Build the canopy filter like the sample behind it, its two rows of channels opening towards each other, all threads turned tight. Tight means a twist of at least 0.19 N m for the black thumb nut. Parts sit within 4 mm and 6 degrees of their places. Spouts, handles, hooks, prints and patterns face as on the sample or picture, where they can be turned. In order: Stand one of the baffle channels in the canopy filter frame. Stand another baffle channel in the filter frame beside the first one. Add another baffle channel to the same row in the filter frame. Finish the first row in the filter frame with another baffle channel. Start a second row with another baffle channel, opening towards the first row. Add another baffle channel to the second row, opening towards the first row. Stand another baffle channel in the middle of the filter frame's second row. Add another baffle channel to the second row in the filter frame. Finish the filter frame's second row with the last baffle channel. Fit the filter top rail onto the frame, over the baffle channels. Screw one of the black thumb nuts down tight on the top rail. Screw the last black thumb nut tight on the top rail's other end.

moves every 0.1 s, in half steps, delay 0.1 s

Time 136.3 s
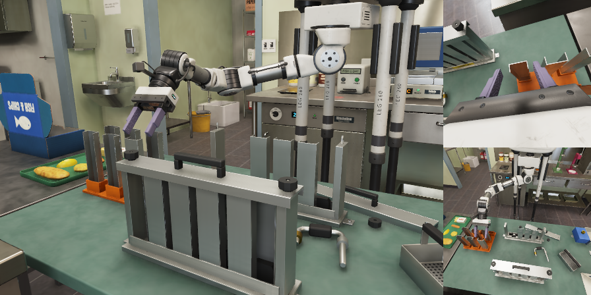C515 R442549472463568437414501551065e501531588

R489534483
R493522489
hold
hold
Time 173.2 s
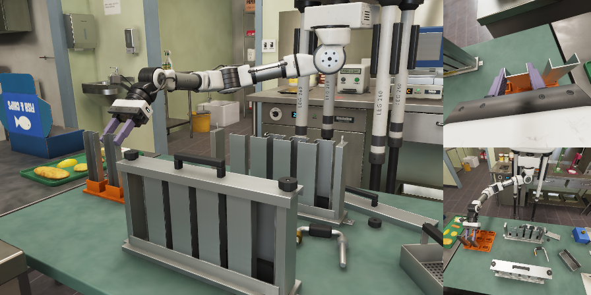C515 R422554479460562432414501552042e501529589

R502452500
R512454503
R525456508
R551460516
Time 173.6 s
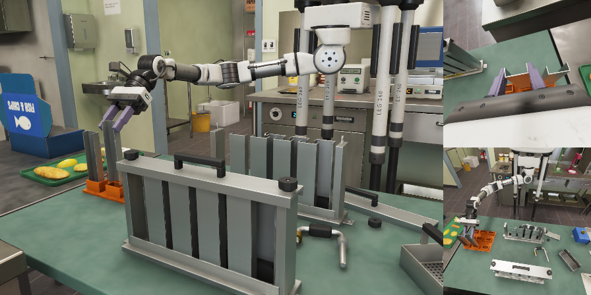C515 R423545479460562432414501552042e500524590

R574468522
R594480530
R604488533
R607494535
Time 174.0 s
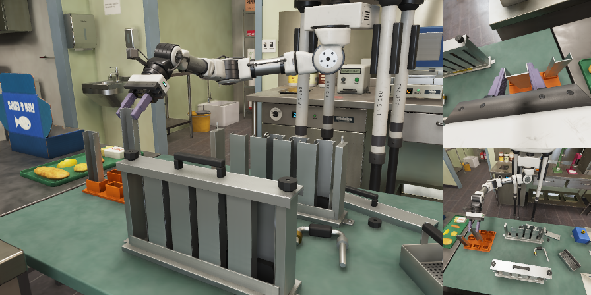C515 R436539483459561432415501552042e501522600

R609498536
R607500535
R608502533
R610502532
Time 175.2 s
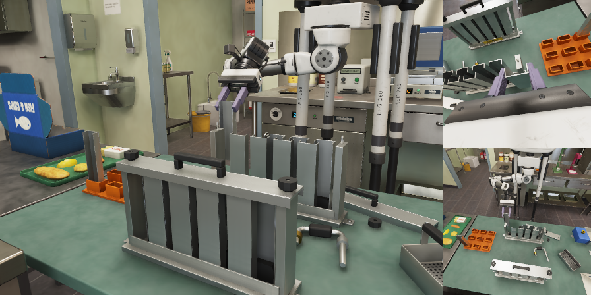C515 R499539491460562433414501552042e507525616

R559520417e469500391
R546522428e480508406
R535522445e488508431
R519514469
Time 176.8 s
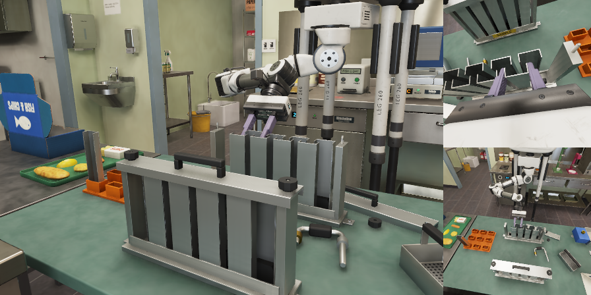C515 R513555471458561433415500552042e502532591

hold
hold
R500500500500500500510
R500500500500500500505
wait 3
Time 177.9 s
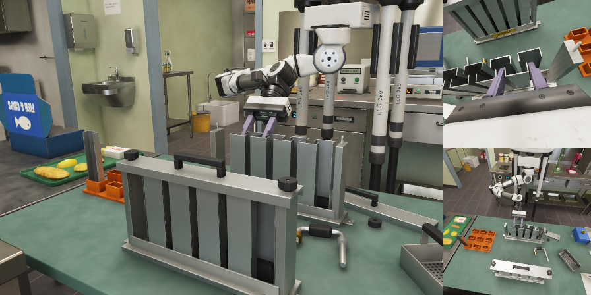C515 R513555471459561433415500552047e502533592

R515426533
R487428529500500500518
R442448521
R402474518
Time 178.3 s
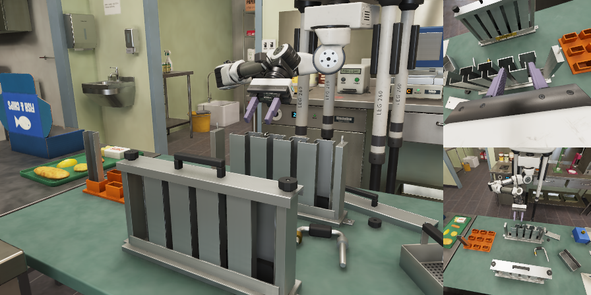C515 R515542477459561433415500552047e501525596

R388490516
R386498518
R386500518
R384502518
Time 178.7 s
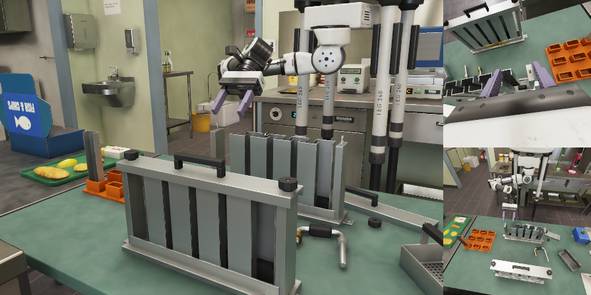C515 R495539481459561433415500552065e503524607

R386502516e508496527
R386504516e505492516
R386506516
R386510518500500500500
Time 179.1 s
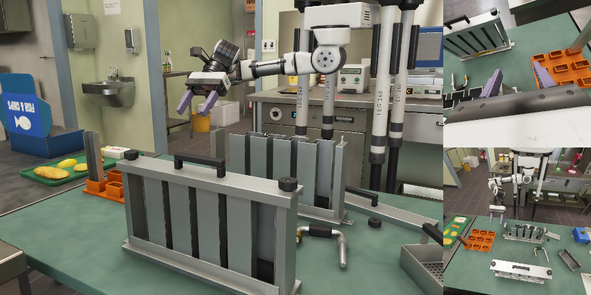C515 R472539485459561433415500552065e505524612

R386512518
R388512518
R388512516
R388512516
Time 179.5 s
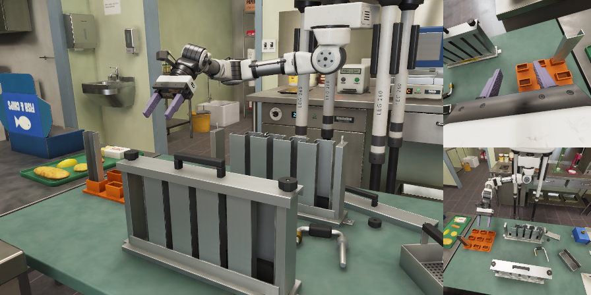C515 R449541489459561432415500552065e505524611

R386512516498500500500
R388510518
R390510517
R402510516
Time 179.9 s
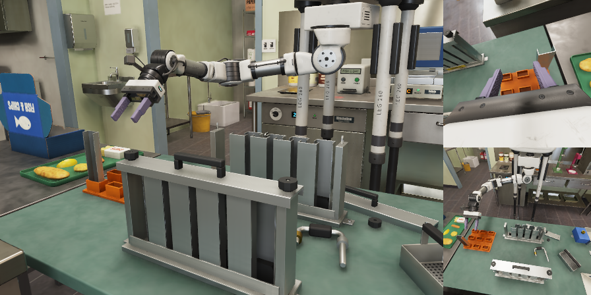C515 R426543493459561432414501552065e503524604

R419508511
R447506507
R476502504
R494500501
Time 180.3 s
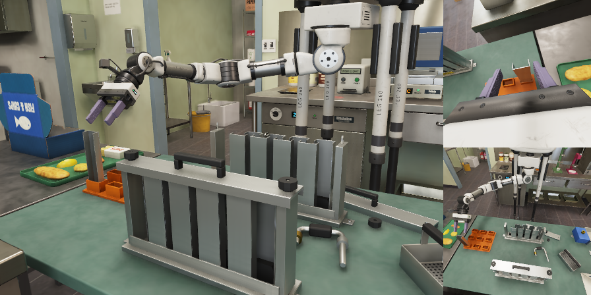C515 R410545496459561431414501552065e500524594

hold
hold
R497512492
R491524485
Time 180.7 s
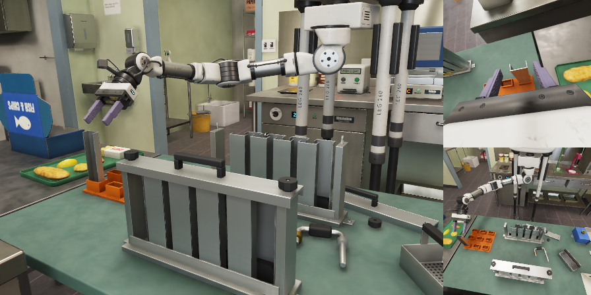C515 R409545496459560432415501552065e500524594

R490536481
R490536479
R490534479
R489530483500498500500
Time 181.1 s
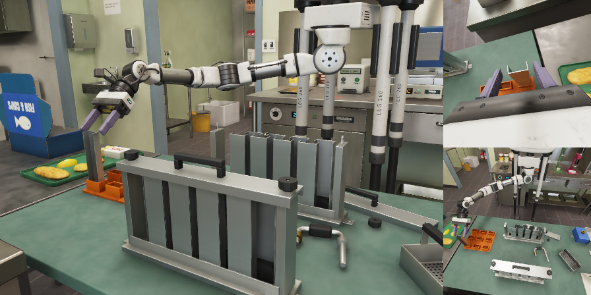C515 R407551492459560432415501552065e500526589

R493520489
hold
hold
R502498500500500500460
R500500500500500500460
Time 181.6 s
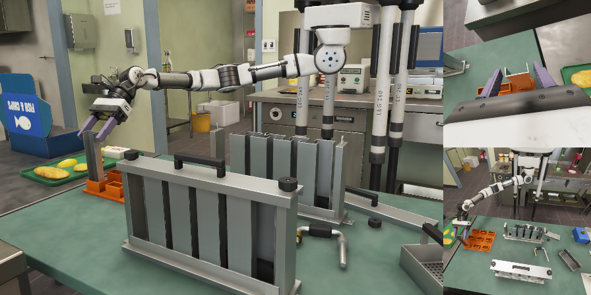C515 R405555490460560431414501551065e500527585

R500500500500500500460
R500500500500500500460
R500500500500500500460
R500500500500500500490
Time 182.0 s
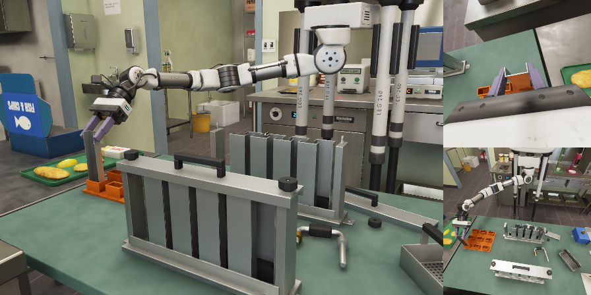C515 R405555490460560431414501551042e500527585

R500496500500500500490
R500482500500500500490
R500464502
R500452502
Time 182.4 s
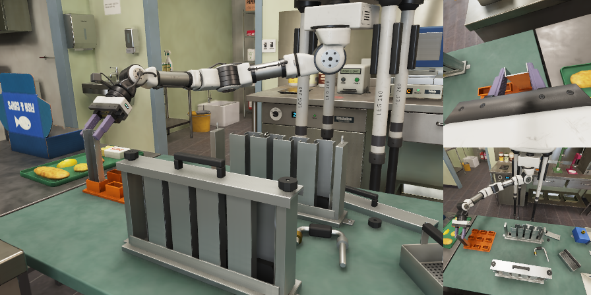C515 R405553490460560431414501551042e500527585

R502448500
R514452501
R532454503
R558462507
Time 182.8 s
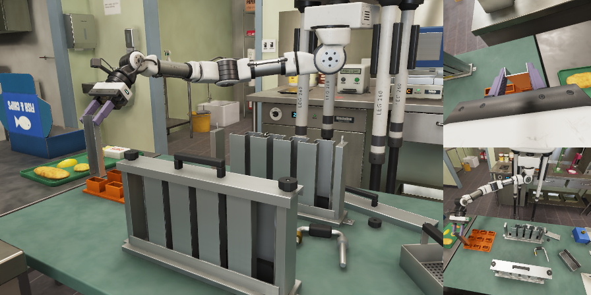C515 R407543490460561431414501551042e499522587

R583468511
R601482513
R611490512
R613496512
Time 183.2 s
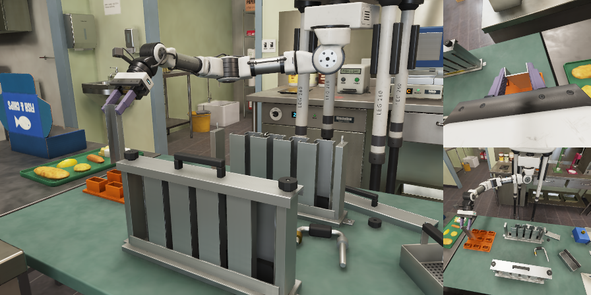C515 R424537492459560432414500551042e501520600

R615498512
R615502512
R615502512
R615502512
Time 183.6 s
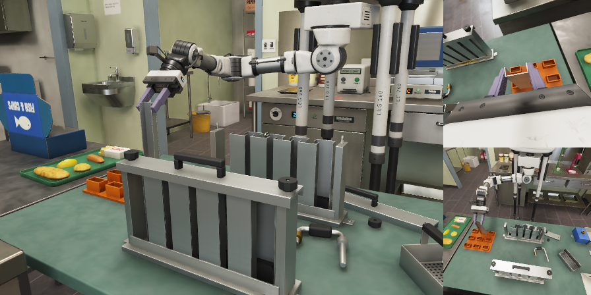C515 R447537494459560432414500551042e506520614

R615502512
R613504512
R613502512
R614502508
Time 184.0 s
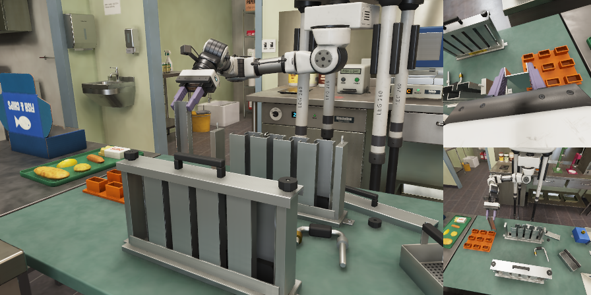C515 R470538496460561432414501551042e510522622

R614500500
R611502488500500500500
R604502477
R585506467
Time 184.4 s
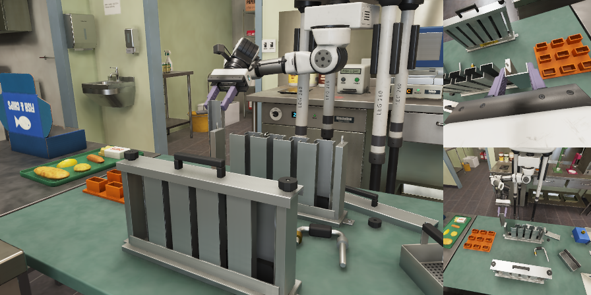C515 R493538495459561432414500551042e511523624

R564508461
R538514455
R518516449
R496520449
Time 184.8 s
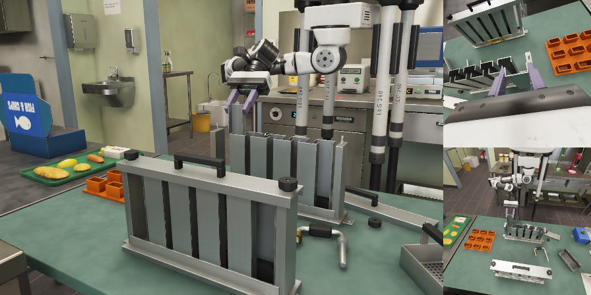C515 R504540487459561432414500551042e506524614

R484520454e488502459
R484514471
hold
hold
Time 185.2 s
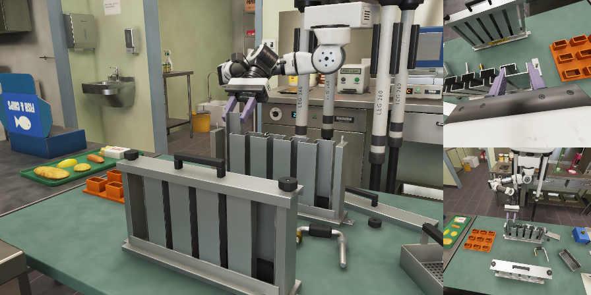C515 R502544479460561432414501551042e503525605

hold
hold
R498516498
R494530495
R496542496
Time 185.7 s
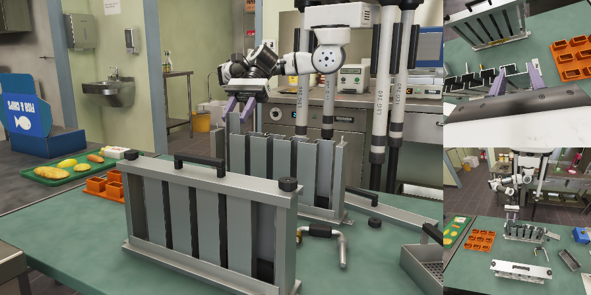C515 R502544479460561432414500551042e503526605

R498542498
R500538500
R500532502
R500520502
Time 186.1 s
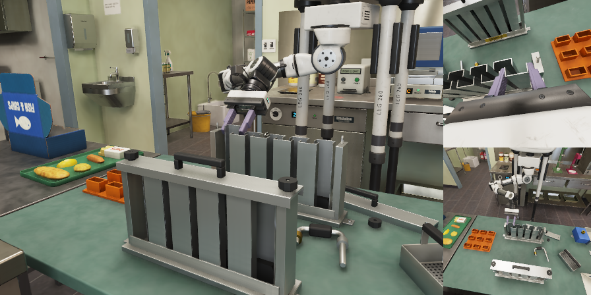C515 R501552479459561432414500551042e504531605

hold
hold
R500502500500502500510
R500502500500502500504
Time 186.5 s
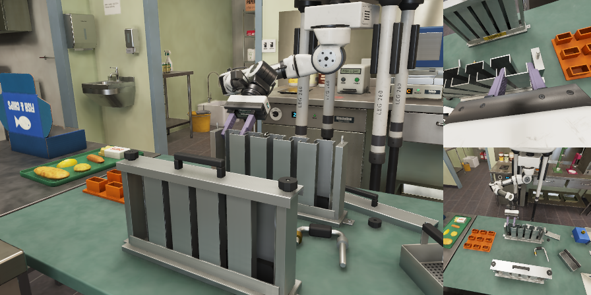C515 R501555479459560431414501551042e505533606

R505492506
R512476519
R519456532e500472522
R533440533500502500500e495458514
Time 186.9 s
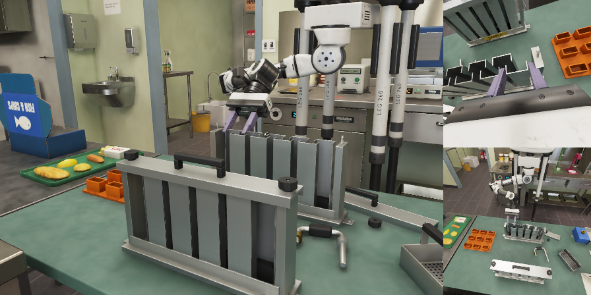C515 R503552481459561432415501552046e505532606

R555448515502506498540
R579474491502508498540
R599502474502510496540
R603522469502510496540
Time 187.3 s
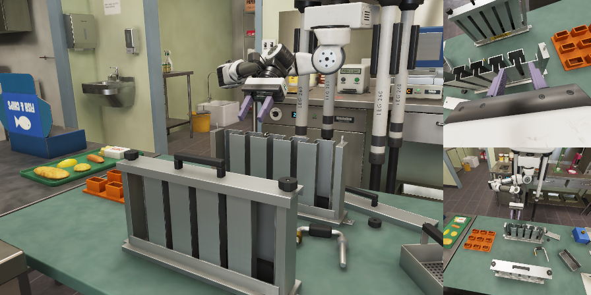C515 R515544483457561434417501555050e503526603

R599534470502510498540
R597544472502510498538e497510375
R595550472502510498500e505492368
R595552472504510498500e508460362
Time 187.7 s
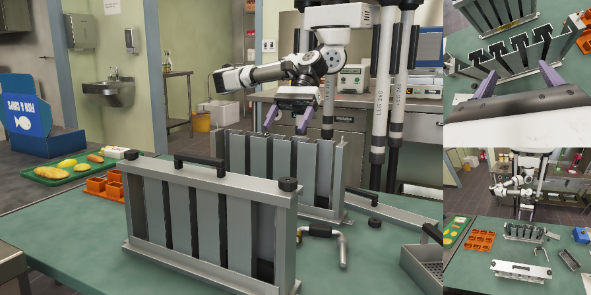C515 R535551476453563438421502561086e500528579

R595552472504510498500e519434353
R595552474502510498500e533430352
R593552474502510498500e549436354
R593552474502510498500e565444355
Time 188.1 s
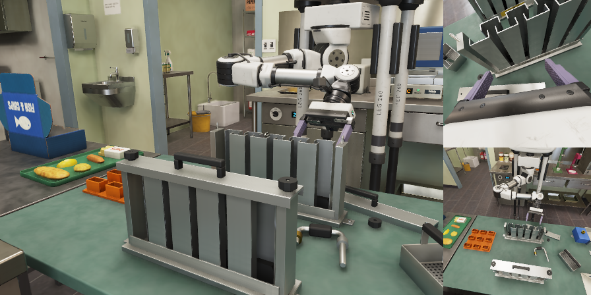C515 R554562471450564442425501567110e503518550

R593552474502510496500e582448363
R591550474502510496500e593450374
R582544479502508498500e589460395
R568536484502506498500e579472421
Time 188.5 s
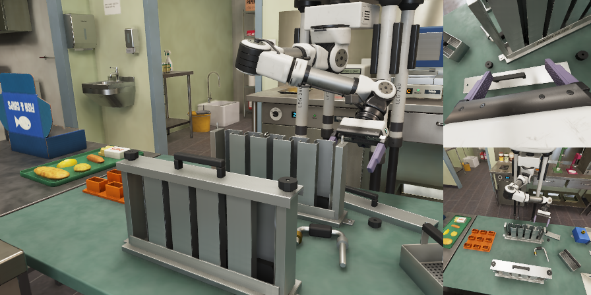C515 R572572465446566447431501572110e519507522

R543522490502504498500e554486453
R521510494e524496480
Re504500496
R500500500
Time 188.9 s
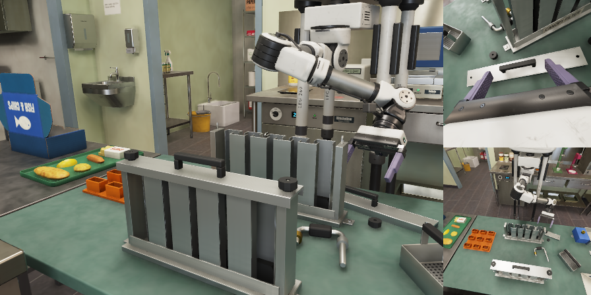C515 R579576463445566449432501574110e530503511

hold
R498504498
R497520492
R491540485
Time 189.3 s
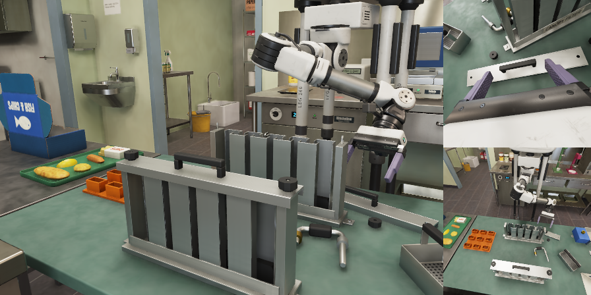C515 R579576462446566449432501574110e530503511

R487546483
R486540481
R484532481
R481526482
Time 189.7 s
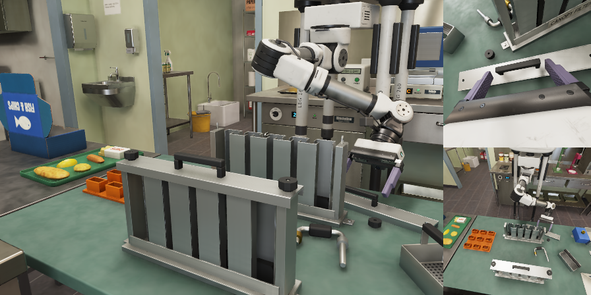C515 R577585459446567449432501574110e530508511

R487516489
R494506495
hold
R500500500500500500460
R500500500500500500460
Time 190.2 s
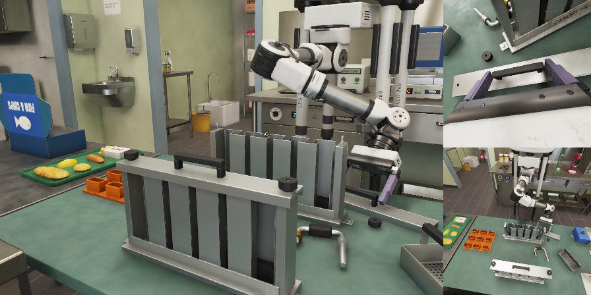C515 R574587457446566449432501574110e529509511

R500500500500500500460
R500500500500500500460
R500500500500500500490
R500500500500500500490
R500496500500500500490
R500474500
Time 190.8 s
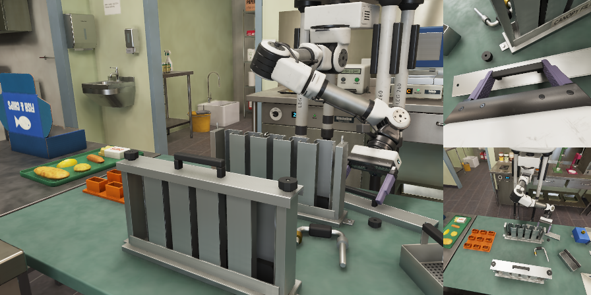C515 R574587457446566449432501574097e529509511

R500446500
R500414500e491444513
R500392500e488430519
R500380498e492426521
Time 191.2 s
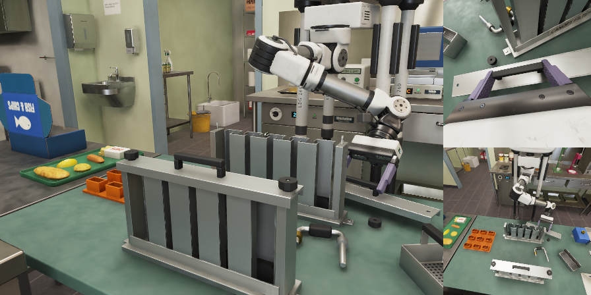C515 R574578457446567449432501574097e528504513

R498378498
R498380500
R498380500
R496380500
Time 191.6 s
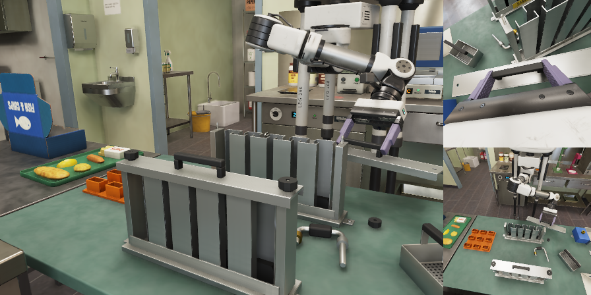C515 R574554457446567449432501574097e526489518

R488384503500498500500
R467402511500494500500
R442430519498490500500
R415470527498486500500
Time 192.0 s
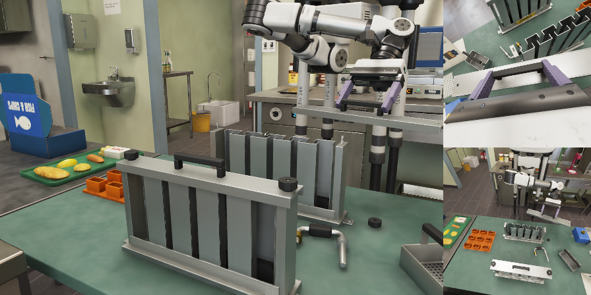C515 R572532458447567448431501572097e523478527

R399502531500482500500
R393520535500480500500
R395524535498480502500
R399524535498482502500
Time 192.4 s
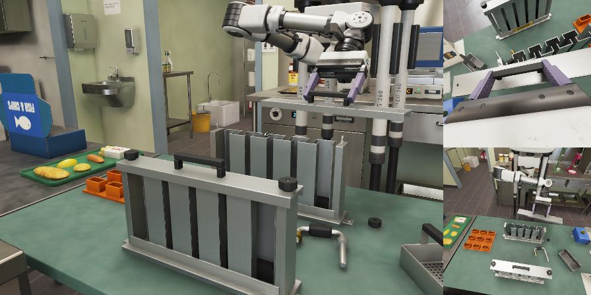C515 R553530464454567442423501563097e508481551

R407522532500484502500
R426516526500486500500
R448512518500490500500
R473506510
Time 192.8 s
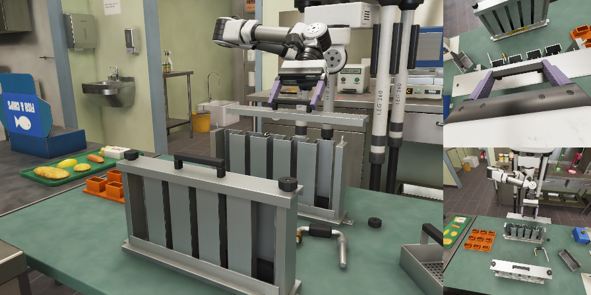C515 R535534471461567436415501553097e501489578

hold
hold
hold
R490502481e499498492
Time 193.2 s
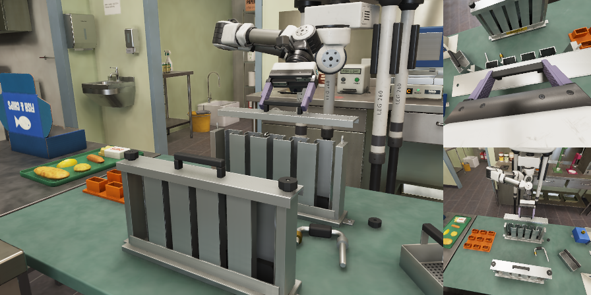C515 R531535472462567436414501552097e501490582

R477504460500498500500e500502478
R470508447e496506476
R470510451e498510472
R479516466e498512478
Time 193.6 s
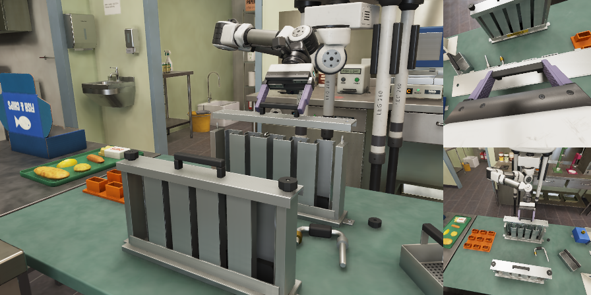C515 R527536466463567436414501551097e501491579

R490520481
R499526494
R500524500
R502516502
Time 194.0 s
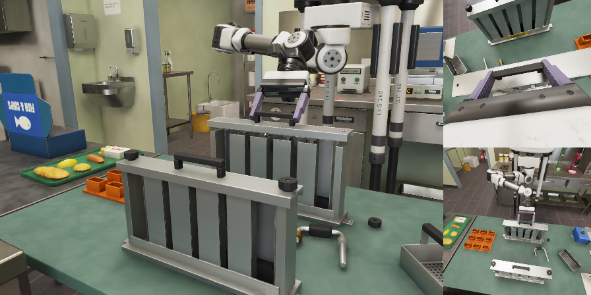C515 R524540461463567435414501551097e500493575

hold
hold
hold
R500514500
R500526500
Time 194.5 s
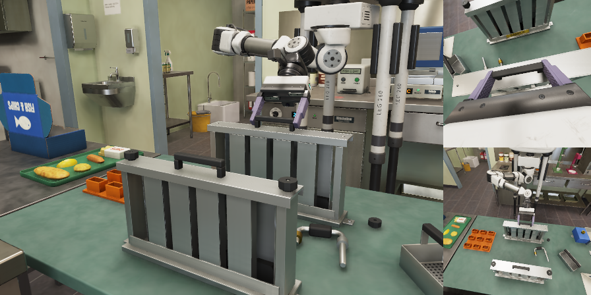C515 R525543461463567435414501551097e500495575

R500524500
hold
R500504502500500498500
hold
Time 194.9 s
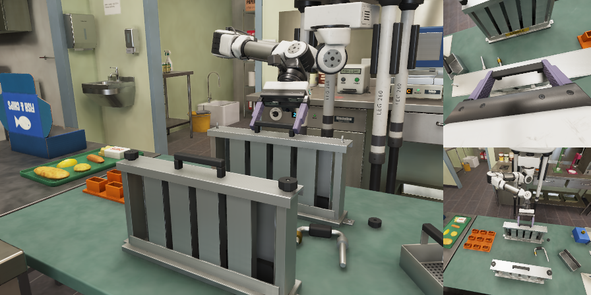C515 R525546461463566435414501551097e499497575

R500504500
R500504500500500498513
hold
hold
hold
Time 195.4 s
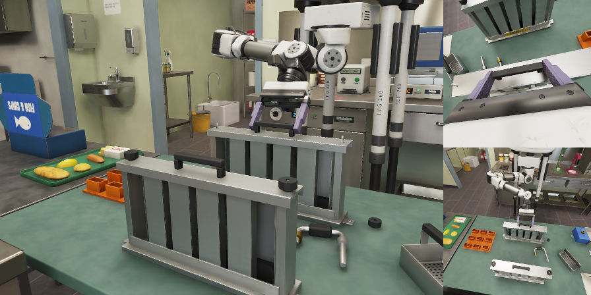C515 R524546461463567436414501551107e499497575

hold
hold
R505490506
R512474519
R524454522504494502500
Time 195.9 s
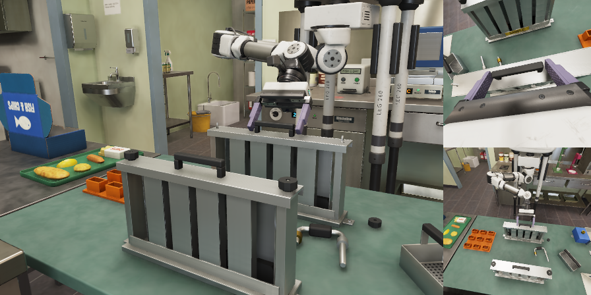C515 R525546461463567435414502551110e499497575

R537444513514484505500e514438497
R555452487523474508460
R576476456531468511460
R590496438533464511460
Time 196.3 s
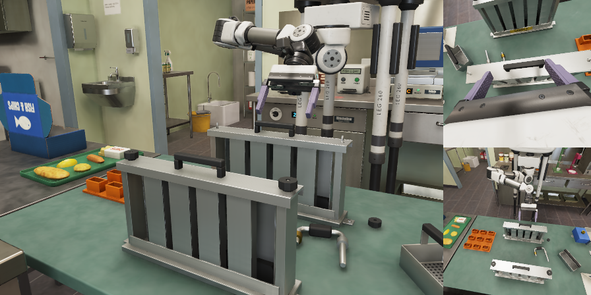C515 R532536463467571438410495542110e502487574

R594504432533462509500
R594504434533460509460e535510377
R594504434533460509460e541520377
R594508434533460509469e555514378
